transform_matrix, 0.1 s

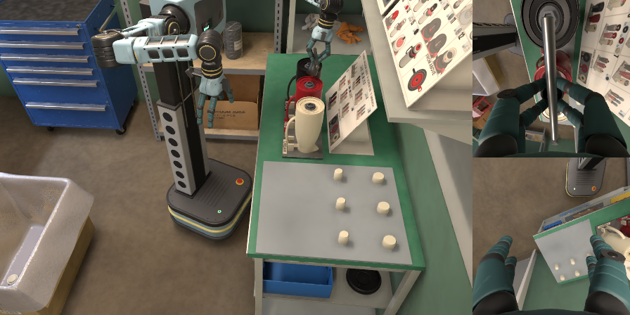R 382 -418 491, 0 0 -100, 0 100 0, 112, tips 19 -66 131, 19 66 131, -19 66 131, -19 -66 131. L 493 192 350, -10 -23 -97, 94 30 -17, 8, tips 21 12 129, 19 -12 130, -19 -11 130, -19 14 130. Base. Camera 922 -1223 1284, -35 59 -72, 88 47 -4
right matrix: -1.000 0.000 -0.002 0.382 0.000 1.000 0.001 -0.418 0.002 0.001 -1.000 0.491; gripper: 0.112; thumb: 0.019 -0.066 0.131; index: 0.019 0.066 0.131; middle: -0.019 0.066 0.131; ring: -0.019 -0.066 0.131
left matrix: -0.325 0.941 -0.100 0.493 0.927 0.296 -0.229 0.192 -0.185 -0.167 -0.968 0.350; gripper: 0.008; thumb: 0.021 0.012 0.129; index: 0.019 -0.012 0.130; middle: -0.019 -0.011 0.130; ring: -0.019 0.014 0.130
base: 0.000 0.000 0.000

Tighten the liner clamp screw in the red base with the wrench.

left matrix: -0.759 0.641 -0.111 0.499 0.644 0.718 -0.264 0.179 -0.089 -0.272 -0.958 0.343; gripper: 0.000; thumb: 0.018 -0.007 0.119; index: 0.019 0.020 0.109; middle: -0.019 0.020 0.109; ring: -0.019 -0.019 0.110
